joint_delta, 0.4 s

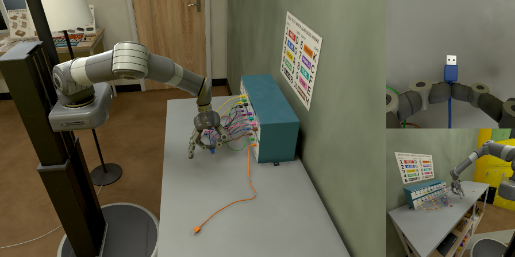R joints 47 67 59 111 110 -74 82, 590 -72 73, 11 -24 -96, -99 0 -11, 0, tips 0 -11 159, 30 95 176, 0 9 161, -30 95 176. Torso joints 890. Base. Camera 477 -1133 893, 3 83 -55, 100 -7 -5

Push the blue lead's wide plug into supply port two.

R492444529614337525606500t500507495i500500500m500487492r500500500 B500500500
